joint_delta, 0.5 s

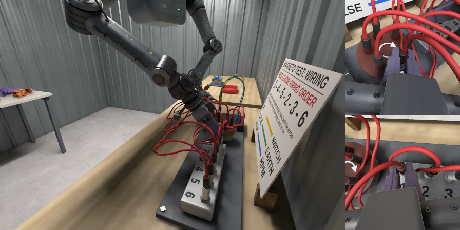R joints 33 55 -75 88 -12 -13 63, 514 -270 116, 55 34 -76, 53 -85 0, 13. L joints 34 2 -112 67 44 -39 56, 430 -155 118, 78 -43 -45, -48 -88 0, 13. Torso joints 693. Base. Camera 717 -772 396, -59 71 -39, 77 63 -2

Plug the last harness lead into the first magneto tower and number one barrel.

R493493495489498492501487 L500501495494480493519487 T498 B500500500
